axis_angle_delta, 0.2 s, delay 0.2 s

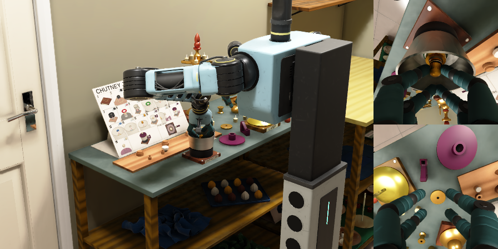R 451 -280 130, 0 0 -100, 38 92 0, 30, tips 18 -23 131, 19 23 131, -19 23 131, -19 -23 132. L 388 -8 94, 29 -39 -87, 81 59 0, 12, tips 19 13 130, 19 -15 130, -19 -4 131, -19 6 131. Base. Camera -919 1446 887, 64 -67 -36, -73 -69 -1

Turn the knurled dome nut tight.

right position: 0.0 0.0 0.0; gripper: 3.0; thumb: 0.0 0.0 0.0; index: 0.0 0.0 0.0; middle: 0.0 0.0 0.0; ring: 0.0 0.0 0.0
left position: -1.1 -0.1 0.1; rotation: -0.01 0.00 -1.00 55.5; gripper: 0.1; thumb: 0.0 -1.0 -0.4; index: 0.0 1.7 -0.7; middle: 0.0 2.0 -1.1; ring: 0.0 -1.9 -1.1
base: 0.0 0.0 0.0
